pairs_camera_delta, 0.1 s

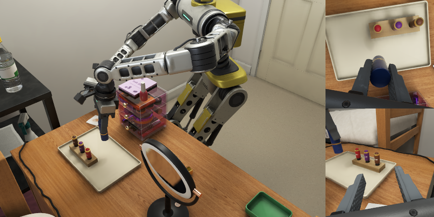R -294 -23 1197, -22 69 -68, -97 -24 7, 50. L -206 62 1019, -16 83 53, -37 -55 75, 26. Base. Camera 794, -1 -80 -60

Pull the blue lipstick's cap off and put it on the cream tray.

R: position x=+3 y=+10 z=-8 rotation rx=-6.5 ry=+3.9 rz=-3.3 | L: position x=-29 y=-23 z=+30 rotation rx=+0.5 ry=-2.4 rz=-1.8 grip=-26 | base forward=+0 left=+0 turn_left=+0.0
